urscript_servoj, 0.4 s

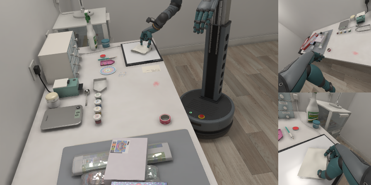R joints -20 22 -7 119 -23 -97 122, 299 -333 783, 34 -6 -94, -23 -97 -2, 34, tips 15 13 125, 15 81 125, 7 43 74, -9 40 66, -21 39 59. L joints 86 51 -76 115 60 -85 63, 478 150 1049, 0 0 -100, -100 0 0, 96, tips 15 12 123, 21 -106 124, 4 -106 125, -13 -107 122, -28 -104 102. Torso joints 761. Camera 1471 609 1459, -61 -54 -58, -61 78 -9
servoj([-0.3479, 0.3794, -0.1209, 2.0833, -0.3973, -1.6891, 2.1282]) # right
rq_move(164) # right
set_thumb([0.015, 0.013, 0.125]) # right
set_index([0.015, 0.081, 0.125]) # right
set_middle([0.007, 0.043, 0.074]) # right
set_ring([-0.009, 0.040, 0.066]) # right
set_little([-0.021, 0.039, 0.059]) # right
servoj([1.5045, 0.8853, -1.3215, 2.0146, 1.0392, -1.4752, 1.0993]) # left
rq_move(0) # left
set_thumb([0.015, 0.012, 0.123]) # left
set_index([0.021, -0.106, 0.124]) # left
set_middle([0.004, -0.106, 0.125]) # left
set_ring([-0.013, -0.107, 0.122]) # left
set_little([-0.028, -0.104, 0.102]) # left
set_torso([0.761])

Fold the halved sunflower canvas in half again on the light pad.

servoj([-0.3419, 0.3992, -0.1168, 2.1389, -0.3800, -1.7455, 2.1108]) # right
rq_move(167) # right
set_index([0.015, 0.080, 0.126]) # right
servoj([1.5054, 0.8856, -1.3210, 2.0144, 1.0402, -1.4756, 1.0987]) # left
